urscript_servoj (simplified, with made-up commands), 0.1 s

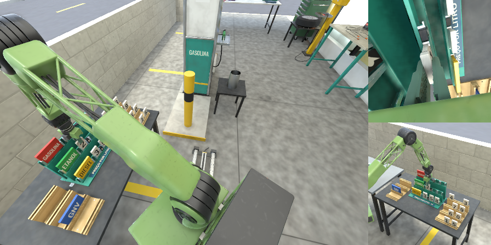R joints -13 53 103 1 24 -107, 851 181 161, 0 1 -100, -87 -49 -1, 12. Torso joints 815. Base. Camera -8 136 966, 44 -50 -75, -75 -66 0
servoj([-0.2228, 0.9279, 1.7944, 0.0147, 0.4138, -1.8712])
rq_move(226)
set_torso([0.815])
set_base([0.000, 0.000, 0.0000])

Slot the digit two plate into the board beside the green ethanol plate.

servoj([-0.2242, 0.9292, 1.7896, 0.0038, 0.4246, -1.8601])
rq_move(172)
set_base([0.000, 0.000, -0.0002])
